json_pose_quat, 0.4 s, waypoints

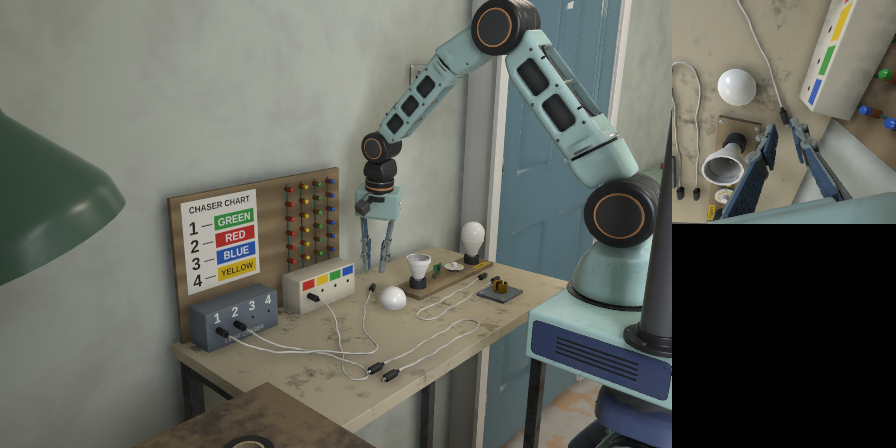R 555 15 75, 13 -8 -99, 85 53 7, 24. Base. Camera -283 953 523, 69 -67 -27, -70 -72 -1
{"arm": {"position": [0.555, 0.015, 0.075], "rotation": [0.078, 0.485, 0.871, -0.004], "gripper": 0.024}, "base": [0.000, 0.000, 0.000]}

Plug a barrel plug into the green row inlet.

{"arm": {"position": [0.559, 0.014, 0.024], "rotation": [0.082, 0.489, 0.869, -0.009]}, "base": [0.000, 0.000, -0.001]}
